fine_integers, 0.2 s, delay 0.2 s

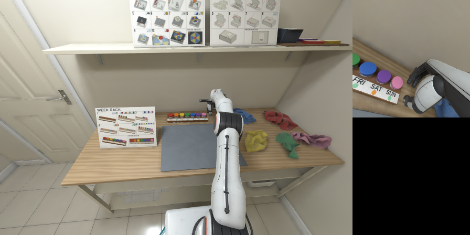R 878 -242 73, -3 -8 -100, 97 -24 -1, 38, tips 21 38 176, 33 97 177, 9 97 177, -14 57 93, -30 55 84. Base. Camera 29 148 736, 77 -7 -63, -9 -100 0
87794,-24170,7252,24399,19009,-1089,3758,2129,3827,17573,3331,9713,17742,893,9717,17727,-1414,5728,9273,-3024,5547,8377,0,0,0

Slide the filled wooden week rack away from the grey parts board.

88034,-24895,3092,24187,18926,-1203,4400,2101,3382,17623,3333,9920,17793,891,9917,17789,-1420,5736,9409,-3001,5553,8452,-7,2,0
